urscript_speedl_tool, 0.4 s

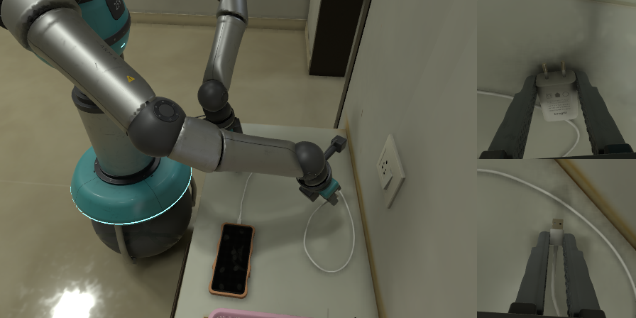R 214 656 513, 41 86 30, 62 -2 -78, 14. L -5 697 673, 23 97 4, -13 -1 99, 41. Camera 714, 0 72 70, 100 0 0

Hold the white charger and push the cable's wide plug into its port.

speedl(in_tool([-0.015, -0.047, -0.056, 0.38, -0.04, -0.62]), a=5) # right
rq_move(255) # right
speedl(in_tool([0.000, 0.000, 0.000, 0.00, 0.00, 0.00]), a=5) # left
rq_move(155) # left
